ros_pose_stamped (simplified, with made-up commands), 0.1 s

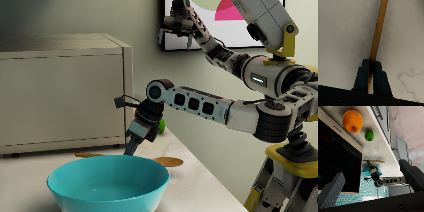R 310 -314 283, 33 64 -69, -94 27 -20, 100. L 587 192 42, 40 -23 -89, -49 -87 0, 10. Camera 788 1365 465, -23 -94 -23, -97 24 -1
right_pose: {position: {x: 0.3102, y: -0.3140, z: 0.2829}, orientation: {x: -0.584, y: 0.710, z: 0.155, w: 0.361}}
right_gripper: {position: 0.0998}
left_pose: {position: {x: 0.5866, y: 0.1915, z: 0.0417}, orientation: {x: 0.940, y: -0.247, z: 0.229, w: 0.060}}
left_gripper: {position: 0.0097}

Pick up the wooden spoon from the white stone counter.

right_pose: {position: {x: 0.3066, y: -0.3004, z: 0.2661}, orientation: {x: -0.636, y: 0.670, z: 0.141, w: 0.356}}
right_gripper: {position: 0.0968}
left_pose: {position: {x: 0.5708, y: 0.2046, z: 0.0417}, orientation: {x: 0.917, y: -0.324, z: 0.219, w: 0.078}}
left_gripper: {position: 0.0001}
